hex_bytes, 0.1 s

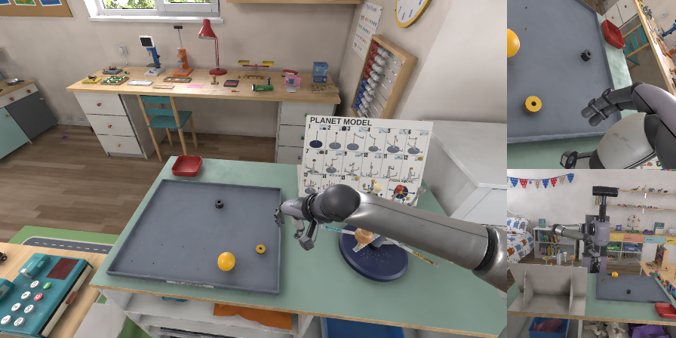R 91 498 339, 1 100 -1, -64 1 77, 40, tips 13 13 104, 20 66 105, 6 66 105, -9 34 55. Base. Head -8 41. Camera 1438, 0 66 76, 100 0 0

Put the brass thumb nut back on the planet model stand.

8958638BF8007FE83580E800800800800800800800800800800800800800800800800800
